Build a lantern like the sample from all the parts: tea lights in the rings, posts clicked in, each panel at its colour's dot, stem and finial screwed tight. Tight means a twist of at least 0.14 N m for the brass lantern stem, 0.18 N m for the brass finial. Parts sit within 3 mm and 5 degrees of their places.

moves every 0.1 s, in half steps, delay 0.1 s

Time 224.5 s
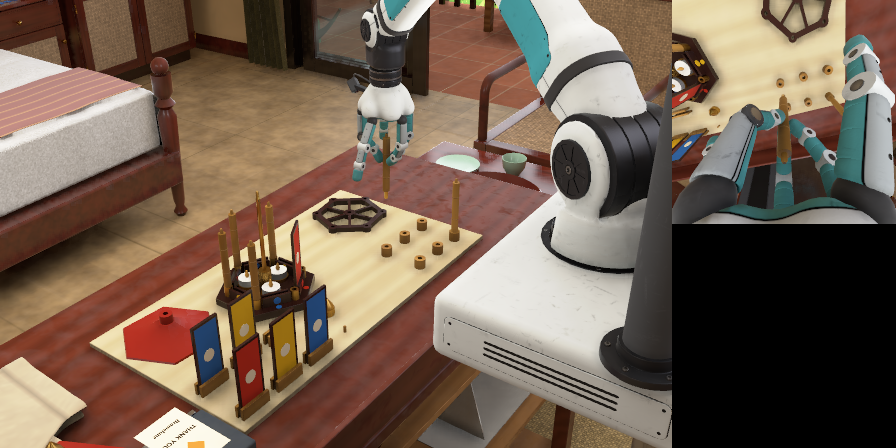C529 R517661609500600501595500468008t500489646i594469643m507510646r493510646l408470644e546546532

R428478426
R428482426
R428484426i497501501
R428488426
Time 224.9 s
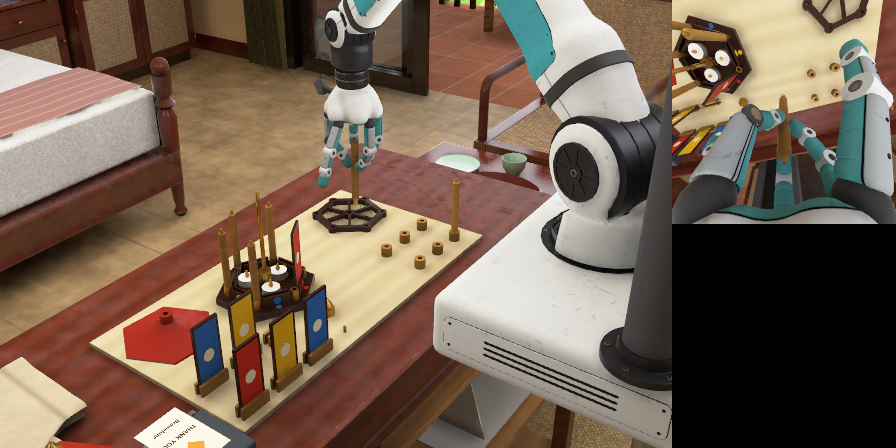C529 R503656595500600501595500468008t500489646i592470644m507510646r493510646l408470644e542540525

R428492426
R426496425
R426502425
R430518430
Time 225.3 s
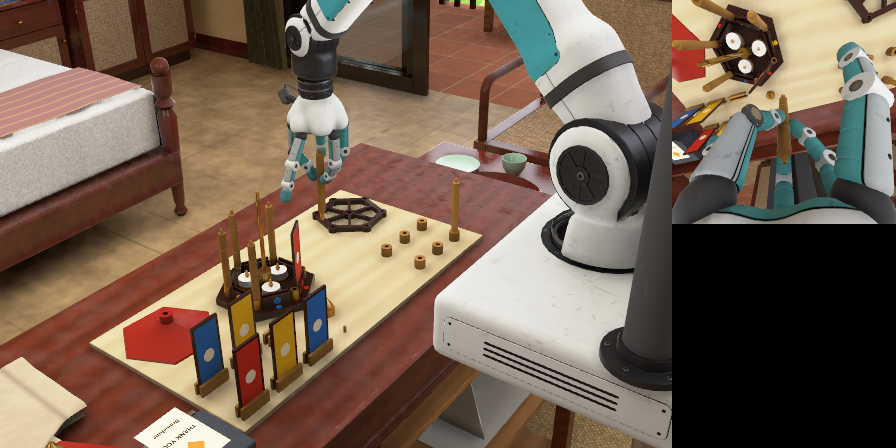C529 R487654577500600501595500468008t500489646i589471645m507510646r493510646l408470644e536535516

R440538438
R464568465
R485592491
R497598504
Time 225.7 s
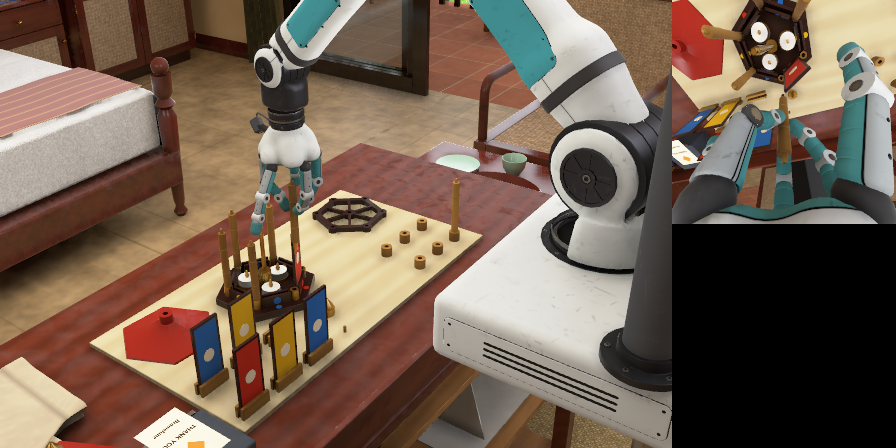C529 R477665566501600501595500468008t500489646i589471645m507510646r493510646l408470644e529538512

R499584504
R499560504
R498538502
R498520502
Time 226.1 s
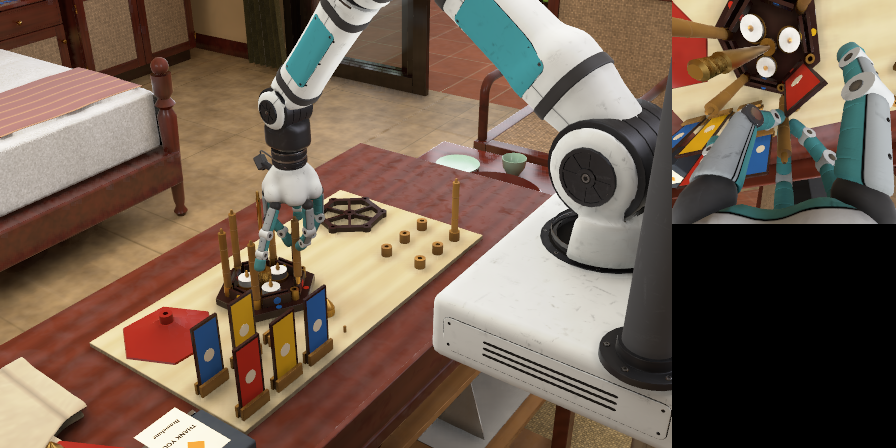C529 R478680566500600500595500468008t500489646i589471645m507510646r493510646l408470644e524547518

hold
hold
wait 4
R493504507
R488506510500500498500
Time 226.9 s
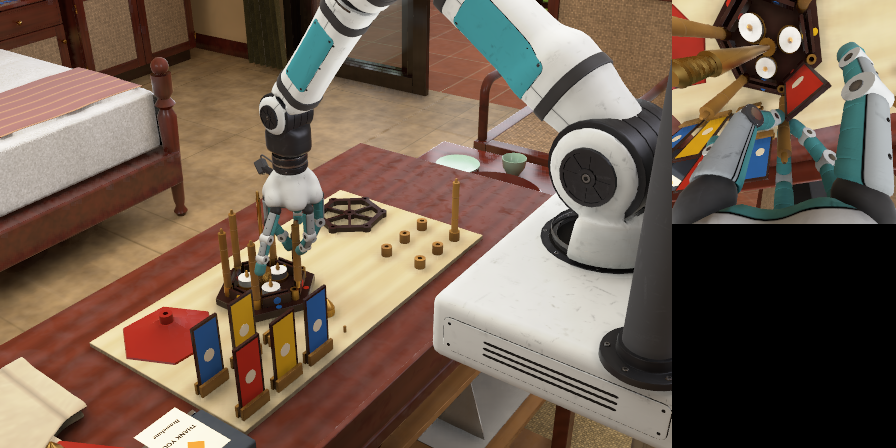C529 R478682566500600500595500468008t500489646i589471645m507510646r493510646l408470644e523548518

R486506510
R488506510
R493508507
hold
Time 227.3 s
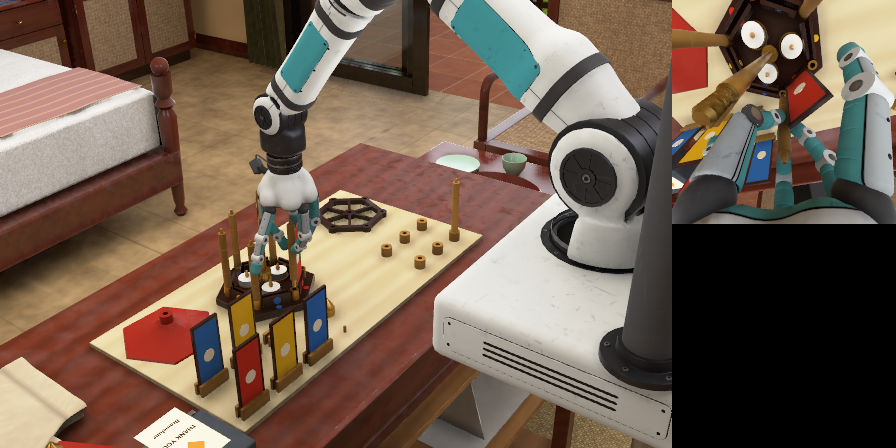C529 R475682568501600501595499468008t500489646i589471645m507510646r493510646l408470644e522550519

R497508504
R497512504
R497514504
R497514504
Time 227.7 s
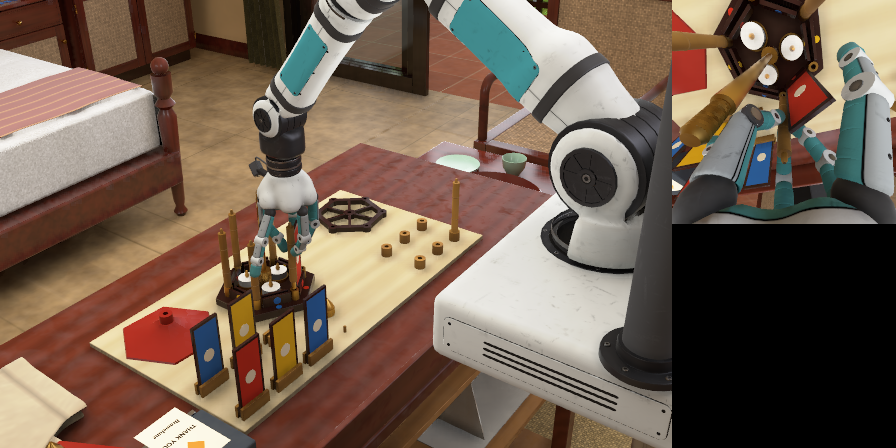C529 R475684568501600501595499468008t500489646i589471645m507510646r493510646l408470644e521551519

hold
hold
hold
R498512502
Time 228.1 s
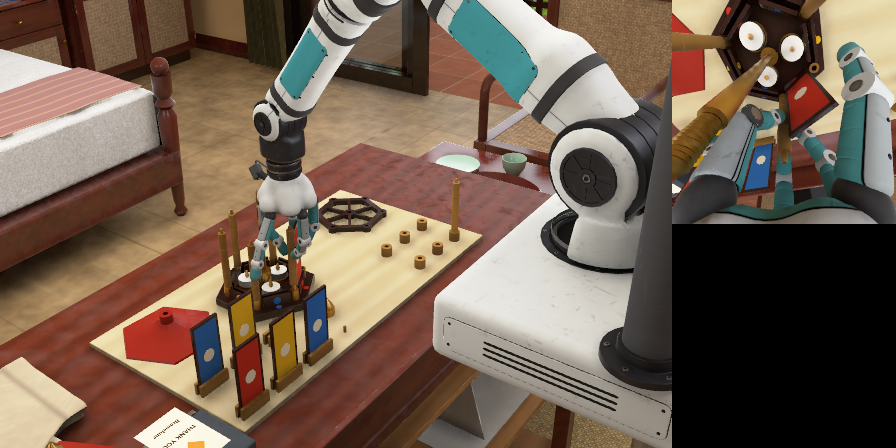C529 R475685568501600501595499468008t500489646i589471645m507510646r493510646l408470644e521552520

R498520502
R498520502
R497518504
R497518504
